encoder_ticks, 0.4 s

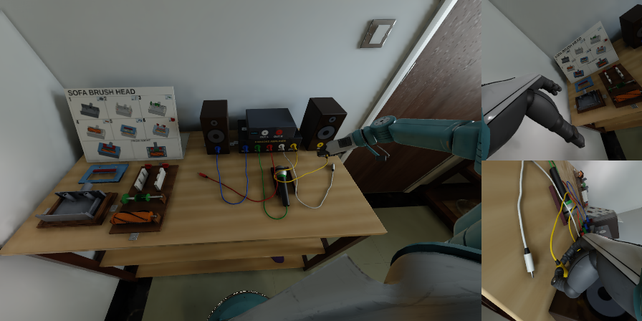R joints 91 81 -115 65 158 -49 -133, 472 -562 33, 41 -13 -90, 31 95 0, 3, tips 18 34 106, 18 58 109, 6 45 63. L joints 101 73 -38 114 88 -109 36, 418 379 418, 0 0 -100, -100 0 0, 96, tips 15 12 123, 21 -106 124, 4 -106 125. Torso joints 258. Base. Head -23 47. Camera 162 -31 532, 63 -27 -73, -39 -92 0
3079,2964,743,2785,3848,1486,532,3,18,34,106,18,58,109,6,45,63,3197,2879,1613,3340,3044,802,2452,96,15,12,123,21,-106,124,4,-106,125,258,0,0,2048,1784,2583

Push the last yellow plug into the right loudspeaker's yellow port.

3075,2949,742,2759,3853,1466,532,0,19,44,101,21,47,102,6,45,63,3196,2879,1613,3340,3043,803,2452,96,15,12,123,21,-106,124,4,-106,125,258,0,0,2048,1786,2583
